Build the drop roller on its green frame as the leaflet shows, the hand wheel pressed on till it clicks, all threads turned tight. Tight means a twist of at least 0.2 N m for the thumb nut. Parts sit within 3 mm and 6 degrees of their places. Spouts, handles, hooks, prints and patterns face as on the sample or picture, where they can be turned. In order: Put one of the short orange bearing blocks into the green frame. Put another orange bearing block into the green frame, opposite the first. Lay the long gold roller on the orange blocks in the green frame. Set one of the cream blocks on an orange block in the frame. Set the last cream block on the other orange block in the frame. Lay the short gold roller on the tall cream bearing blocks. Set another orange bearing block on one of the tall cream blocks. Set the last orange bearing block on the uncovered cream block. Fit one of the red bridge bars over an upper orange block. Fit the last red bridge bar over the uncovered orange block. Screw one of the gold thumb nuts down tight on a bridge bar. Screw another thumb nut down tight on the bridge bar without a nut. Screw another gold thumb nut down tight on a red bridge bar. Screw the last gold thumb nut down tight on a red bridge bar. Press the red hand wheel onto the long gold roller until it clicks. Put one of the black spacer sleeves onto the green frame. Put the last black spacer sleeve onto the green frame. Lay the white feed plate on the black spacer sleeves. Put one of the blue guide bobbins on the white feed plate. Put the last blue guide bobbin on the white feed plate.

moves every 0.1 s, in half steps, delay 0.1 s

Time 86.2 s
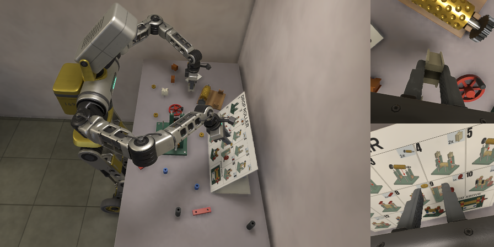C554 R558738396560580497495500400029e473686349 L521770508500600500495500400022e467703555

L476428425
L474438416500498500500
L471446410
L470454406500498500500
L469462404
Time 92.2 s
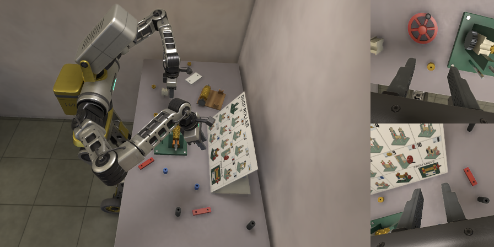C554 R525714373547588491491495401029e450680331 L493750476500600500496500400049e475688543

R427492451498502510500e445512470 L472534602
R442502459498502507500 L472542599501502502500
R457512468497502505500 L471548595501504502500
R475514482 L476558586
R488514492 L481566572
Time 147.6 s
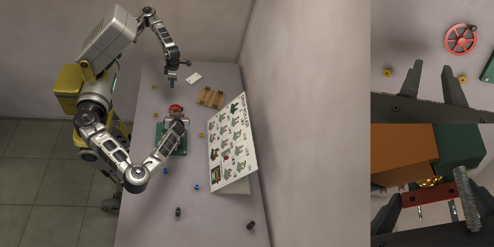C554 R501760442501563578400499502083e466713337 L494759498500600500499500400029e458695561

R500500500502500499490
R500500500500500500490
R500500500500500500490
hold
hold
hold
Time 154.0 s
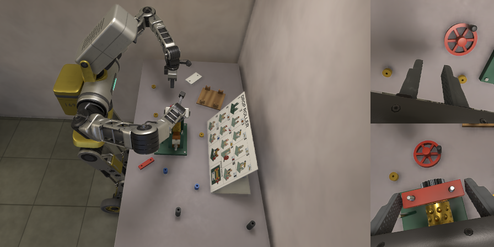C554 R501758447502580560600500497091e474679357 L494759498500600500499500400029e459695561

R500500500
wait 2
R500490500
R497476500500498500500
R487458493498496501500
R472450481497494500510
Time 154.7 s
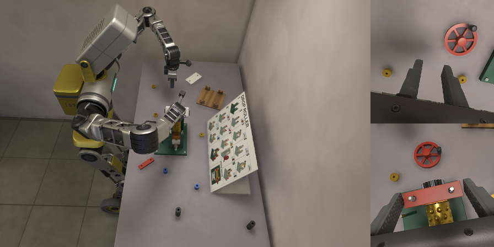C554 R501756447502580560600500498090e473679356 L494759498500600500499500400029e459695561

R446464464496488498500
R422488450496482498500e456484451
R412508442494478499500
R414518438494476499500
R422522429494474499500
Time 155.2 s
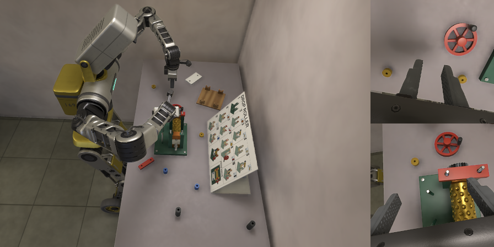C554 R485749437495582556599499510100e463674345 L494759498500600500499500400029e459695561

R435524419494472499500e446562420
R452524408494470499500e438588416
R470524399494470499500e430582428
R487524395494472499500e429562447
R497528397494472499500e437552460 L500500500
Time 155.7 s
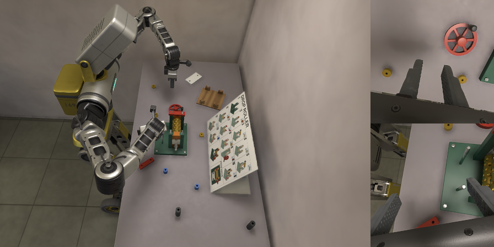C554 R469755415483585550594498535100e447690325 L494759498500600500499500400029e458695561

R502544403496472501500e452546472
R502560413496474501500
R498574437496478501500
R494580461498482501500e504530499
R495574481498486501500
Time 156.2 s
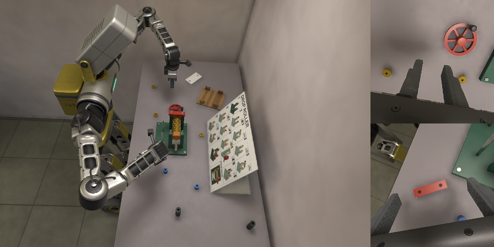C554 R469768392472586542583499556100e435701319 L494759498500600500499500400029e459696561

R497560493498490501500
R497540500499494498500
R498524501
R498510501
R500502500498500501500
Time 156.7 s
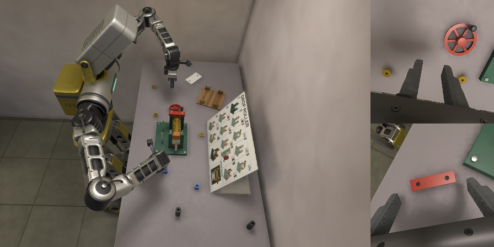C554 R467782389468586539577500563100e439705320 L494759498500600500499500400029e459696561

R500500500
R500500500500500500500
R500502500
R497510505
R493522511e507516502 Le502500499
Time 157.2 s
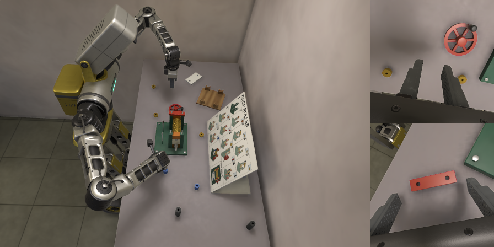C554 R467783389468586539577500563100e440706320 L494759498500600500499500400029e459696561

R488534514
R485540517
R488534514
R490522510
R495512504
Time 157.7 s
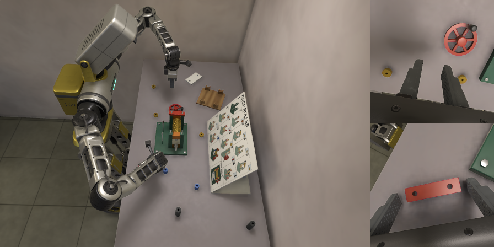C554 R465791393468586539577500563100e443709321 L494759498500600500499500400029e459696561

hold
R500500500500498500500
R500498500500498500460
R500500500500500500460
R500500500500500500460
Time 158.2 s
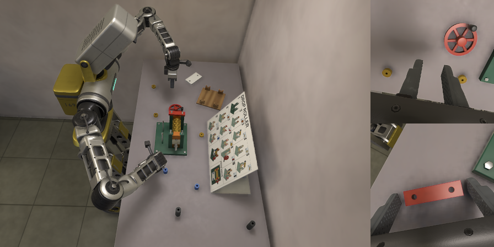C554 R464792394468586538577500564100e444710322 L494759498500600500499500400029e459696561

R500500500500500500490
R500500500500500500490
R500500500500500500490
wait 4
R500488500
R500474500500502500500
R504450502500506500500
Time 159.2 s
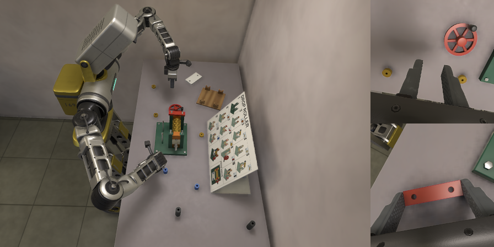C554 R464792394468586538577500564084e443710322 L494759498500600500499500400029e459696561

R507428505499512498500
R516410510499520498500
R527402517497528500500
R538402526497534500500e500470503
R549410532499536498500e515466509
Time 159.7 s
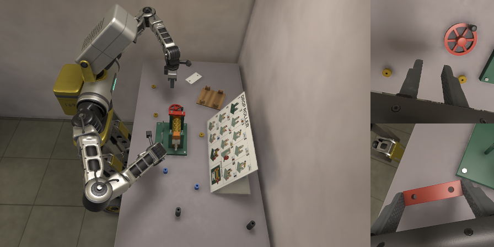C554 R467772396475587541586500552084e437705319 L494759498500600500499500400029e459696561

R561420541500538500500
R570428546503540500500
R578438550503538500500
R580446551503534500500
R573456549503530500500
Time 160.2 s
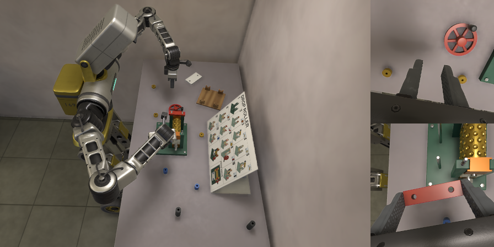C554 R484751407490588547598500519084e446696323 L494759498500600500499500400029e459696561

R565468543502524499500
R552490533502516499500e535482528
R536508522502510499500e526494520
R519516511e513500510
R504518502
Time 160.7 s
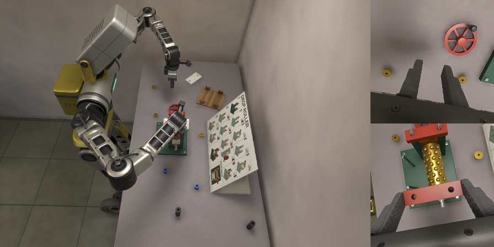C554 R500745417500587550600500500084e457691332 L494759498500600500499500400029e459696561

hold
hold
R500500500
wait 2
R500500500
R500502500503500500500
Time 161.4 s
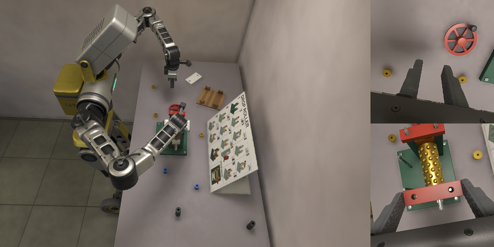C554 R501748417500587550600500499084e458692332 L494759498500600500499500400029e459696561

R500506500
R500506500
R499508498
R499510498
R500510500
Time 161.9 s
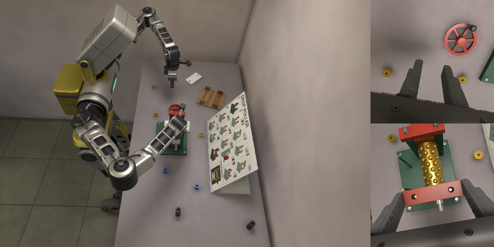C554 R501750417500586551600500499084e458693332 L494759498500600500499500400029e459696561

R500508500
R500508500
R500510500
R500510500
R500508500
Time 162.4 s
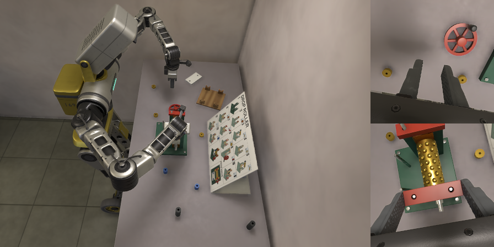C554 R501752417500586551600500499084e458694332 L494759498500600500499500400029e459696561

R500508500
R500510500
R499510498
R500508500
R500508500
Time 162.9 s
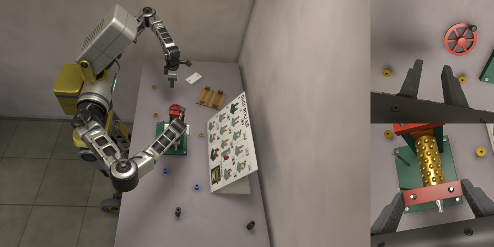C554 R500755417500586551600500499084e458695332 L494759498500600500499500400029e459696561

R500508500500500500510
R500506500500500500506
hold
hold
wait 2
R500488500
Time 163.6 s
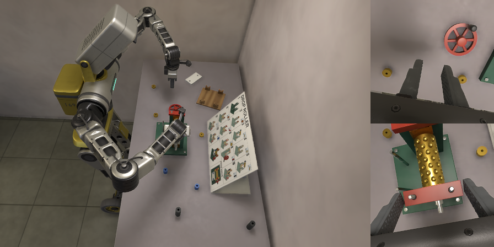C554 R501757417500586551600500499090e459695332 L494759498500600500499500400029e459696561

R501476502
R513460510496496498500
R531450519491490495482
R554460536485482491500e552466558
R573478549481476489479e569466586
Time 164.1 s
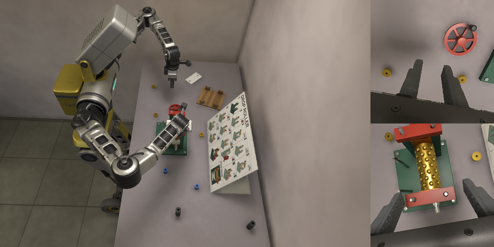C554 R504749419500588548600498503074e461692335 L494759498500600500499500400029e459696561

R585494558477470488500
R586508556476466486482
R578532550473464486500
R571554543472462487500
R556578532471462490500
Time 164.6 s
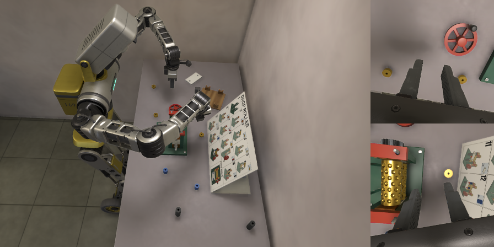C554 R525749433499596528594492532035e480688362 L494759498500600500499500400029e459696561

R542594520474464493500e530542591
R526598510478468495500e519542572
R517592505481472495500
R510580500485478497500
R504562499490486498500
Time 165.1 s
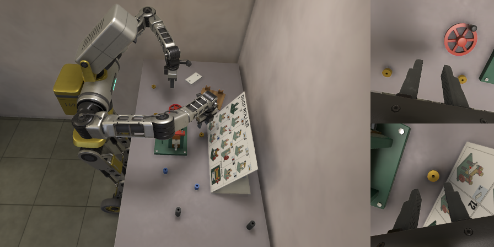C554 R535771439499600506579497561035e487699384 L494759498500600500499500400029e459696561

R502542499493492498500
R500526497
hold
R500504500500500500500
R500500500
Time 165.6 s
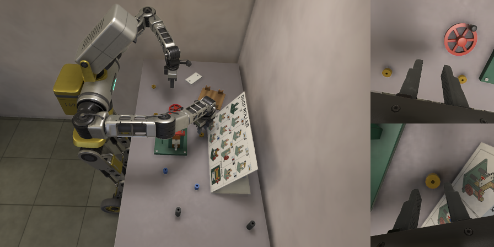C554 R535782438500600500574500567035e488705389 L494759498500600500499500400029e459696561

hold
hold
hold
R501512502500494500500
R501526502500490500500
R500542503500492500500
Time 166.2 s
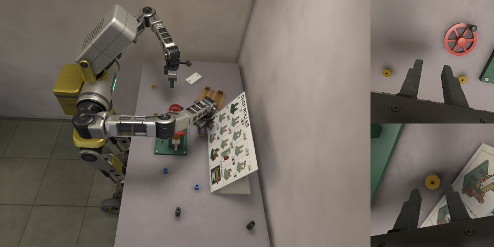C554 R536784438500600500572500569035e488706389 L494759498500600500499500400029e459696561

R500546500500494500500
R500538500
R500526500
R500514500
hold
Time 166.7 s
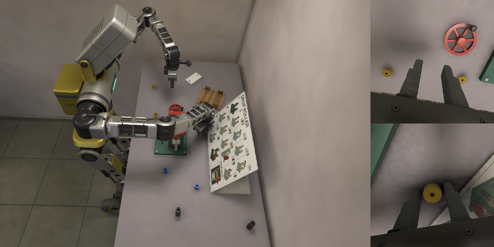C554 R535793439499600500570500572035e488712391 L494759498500600500499500400029e459696561

R500500500
R500500500500500500465
hold
hold
hold
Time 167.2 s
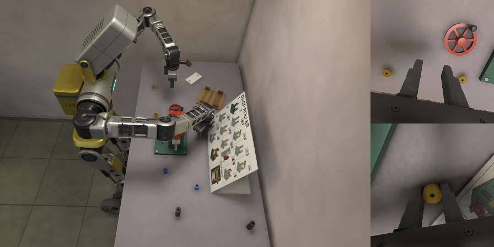C554 R536793438500600500570500572026e488713391 L494759498500600500499500400029e459696561

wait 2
R500488500
R498472501500498500500e502478496
R498444501500492500500e501460489
R496424501500482500500e502452486
R488406502500470500500e498442478
R477398506500462500500e495436478
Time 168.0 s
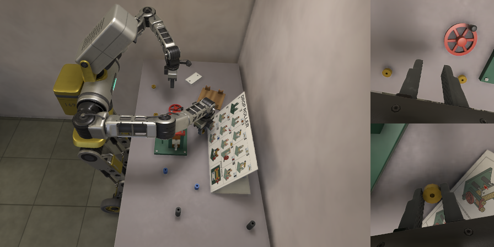C554 R535782439500600500565500576026e488705389 L494759498500600500499500400029e459696561

R465396510500456500500
R453400512501452502500
R440410515500450503500
R430422518498452501500
R427436520500460500500e485454484
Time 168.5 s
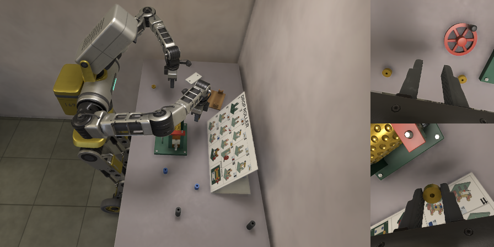C554 R525756441500600500529500596026e485690382 L494759498500600500499500400029e459696561

R431452519500468500500e487460490
R444476514500478503500
R461500509500486503500
R479514506
R493518503500498500500
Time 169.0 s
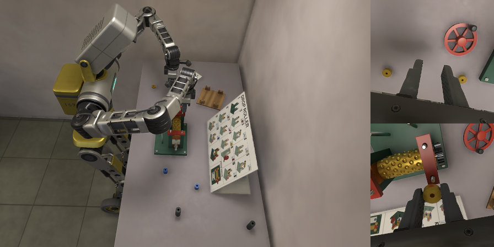C554 R508746446500600500502500600026e483682379 L494759498500600500499500400029e459695561

R498514501
hold
hold
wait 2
R503502500
R503506500
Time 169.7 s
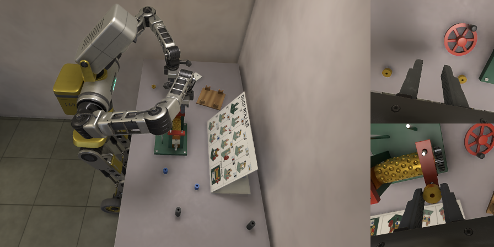C554 R507748446500600500501500600026e483683379 L494759498500600500499500400029e459695561

R500508500
R500508500
R500508500
R500508500
R500508500
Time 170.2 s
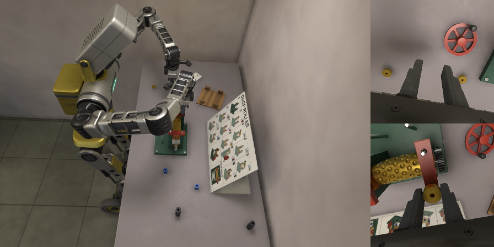C554 R508750446499600500501500600026e483684379 L494759498500600500499500400029e459695561

R500510500
R500510500
R500510500
R500508500
R500506500
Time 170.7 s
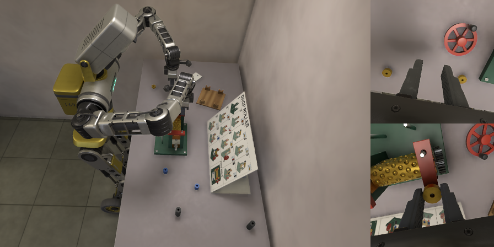C554 R508753446499600500501500600026e484685379 L494759498500600500499500400029e459695561

hold
hold
R500504500500520500500
R500502500500542500500e496490501
R500502500500566500500
R500502500500586500500
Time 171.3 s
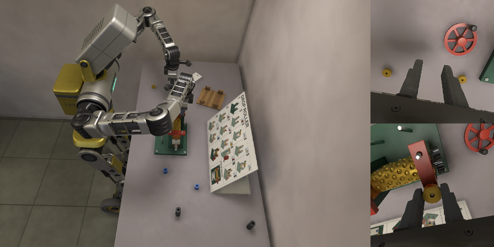C554 R508753446500600500515500599026e484685379 L494759498500600500499500400029e459696561

R500502500500596500500e495484504
R500502500500596500500
R500502500500594500500e493478508
R500502500500594500500
R500502500500596500500
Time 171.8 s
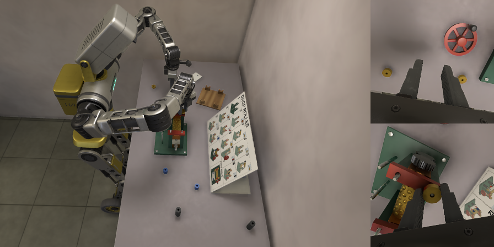C554 R508753446500600500584500554026e482680381 L494759498500600500499500400029e459696561

R500502500500590500500
R500502500500556500500e493486508
R499502498500520500500
hold
hold
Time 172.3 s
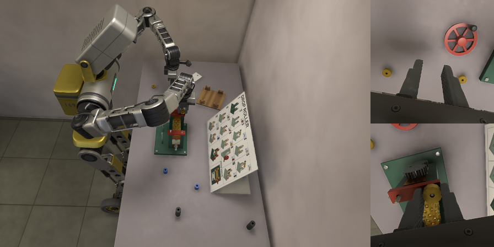C554 R508753446500600501600500497026e481677382 L494759498500600500499500400029e459696561

R500500500500500500500
hold
hold
hold
R500500500500500500510
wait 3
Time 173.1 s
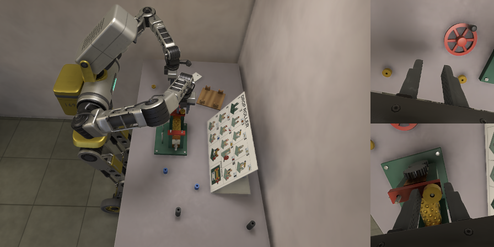C554 R508753446500600500600500496036e481676382 L494759498500600500499500400029e459696561

R500500500500498500500
R500498500500480500500
R499496498500458500500
R500496500500432500500
R500500500500410500500e505514493
R502500499500398500500
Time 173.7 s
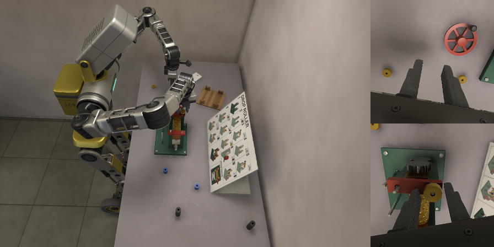C554 R507753446500600500594500534036e481678381 L494759498500600500499500400029e459696561

R499500498500394500500
R500500500500392500500
R500500500500392500500e505516496
R500500500500394500500
R500500500500394500500
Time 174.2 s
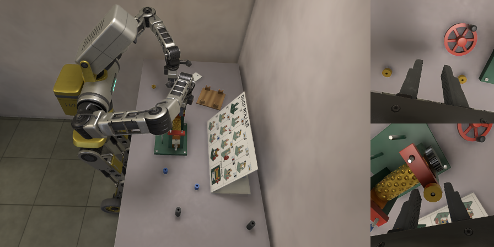C554 R508753446500600500524500597036e483684379 L494759498500600500499500400029e459696561

R500502500500394500500e505516496
R500500500500394500500
R500500500500394500500
R500500500500394500500e503512497
R500500500500394500500
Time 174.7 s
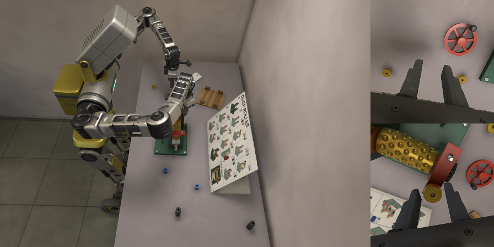C554 R507753446500600500432500574036e484688378 L494759498500600500499500400029e459696561

R500500500500392500500
R500502500500392500500e503514497
R500500500500394500500
R500500500500394500500
R500500500500394500500e502510499
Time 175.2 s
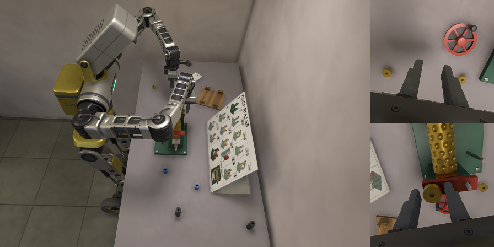C554 R507753446500600500401500484036e485692378 L494759498500600500499500400029e459696561

R502500499500394500500
R500500500500394500500
R500500500500394500500e502508499
R500500500500392500500
R500500500500392500500
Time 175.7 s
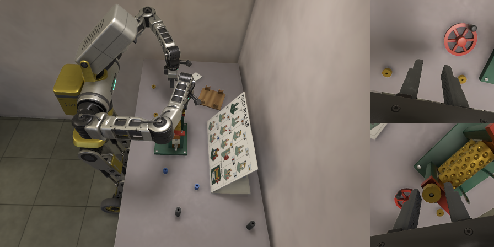C554 R508753446500600500459500409036e486695377 L494759498500600500499500400029e459696561

R500502500501394502500e500508497
R500500500501394502500
R500498500502394499500
R500500500502394499500e500506497
R500502500500396500464
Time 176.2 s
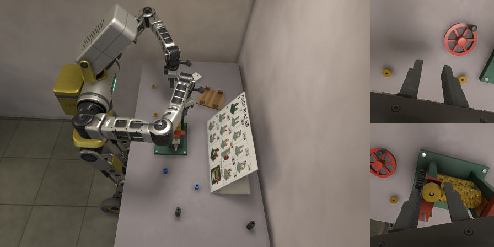C554 R508753446500600501554501416036e486698377 L494759498500600500499500400029e459696561

R500500500500428500500
R498500501500470500500
R500500500
hold
hold
R500500500500522500500
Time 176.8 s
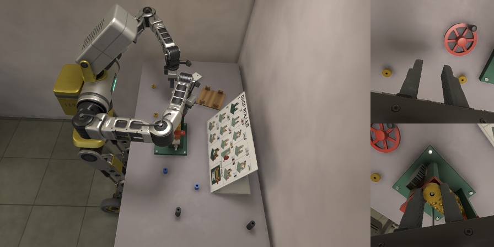C554 R507753446500600500584500445025e486699377 L494759498500600500499500400029e459696561

R500500500500548500500
R500500500500574500500e500492503
R500500500500594500500
R500500500500604500500e498488501
R502500499498606501500
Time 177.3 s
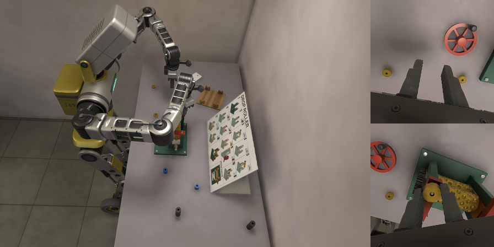C554 R507753446500600501546501411025e486698377 L494759498500600500499500400029e459696561

R502500499498606501500
R502500499500606500500e498488501
R502500499499606498500
R502500499497606500500
R500500497498606501500e498488501
